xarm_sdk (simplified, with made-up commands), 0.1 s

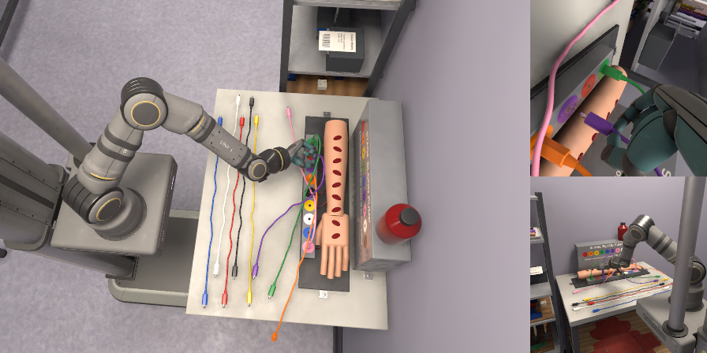R 589 205 909, 87 -16 -47, 17 98 -1, 0, tips 15 30 90, 16 45 92, 6 38 53. Base. Camera 483 -229 1901, -4 35 -94, 100 8 -1
arm.set_servo_cartesian([589.5, 204.5, 909.0, -179.1, 62.1, 170.9])
arm.set_gripper_position(0)
arm.move_thumb(14.9, 30.0, 90.2)
arm.move_index(15.6, 45.1, 91.8)
arm.move_middle(5.5, 38.0, 52.5)
base.move(0.0, 0.0, 0.0)

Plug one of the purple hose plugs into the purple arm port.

arm.set_servo_cartesian([592.4, 204.7, 906.5, -179.4, 62.0, 170.6])
arm.move_thumb(14.9, 34.9, 88.2)
arm.move_index(16.6, 40.1, 88.9)
arm.move_middle(5.5, 38.0, 52.4)
base.move(-0.1, 0.0, 0.0)
